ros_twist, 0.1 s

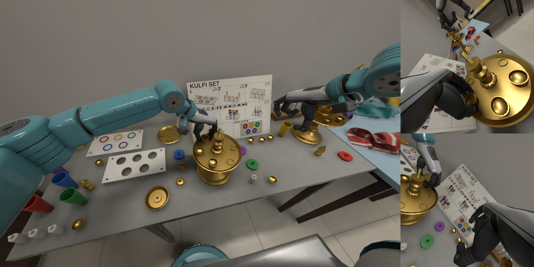R 406 -350 253, 0 0 -100, 98 20 0, 34, tips 15 13 110, 15 81 111, 6 43 75. L 482 -108 157, 0 0 -100, -26 97 0, 23, tips 15 -26 124, 25 -63 126, 6 -64 125. Base. Head -12 46. Camera 150 -17 534, 68 -14 -72, -21 -98 0

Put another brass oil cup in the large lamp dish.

right_twist: {linear: {x: 0.000, y: 0.000, z: 0.000}, angular: {x: 0.00, y: 0.00, z: 0.00}}
right_gripper: {position: 0.034}
right_thumb: {thumb_x: 0.000, thumb_y: 0.000, thumb_z: 0.000}
right_index: {index_x: 0.000, index_y: 0.000, index_z: 0.000}
right_middle: {middle_x: 0.000, middle_y: 0.000, middle_z: 0.000}
left_twist: {linear: {x: 0.000, y: 0.000, z: 0.000}, angular: {x: 0.00, y: 0.00, z: 0.00}}
left_gripper: {position: 0.008}
left_thumb: {thumb_x: 0.000, thumb_y: 0.000, thumb_z: 0.000}
left_index: {index_x: 0.000, index_y: 0.000, index_z: 0.000}
left_middle: {middle_x: 0.000, middle_y: 0.000, middle_z: 0.000}
cmd_vel: {linear: {x: 0.000, y: 0.000}, angular: {z: 0.00}}
head: {pan: 0.00, tilt: 0.00}
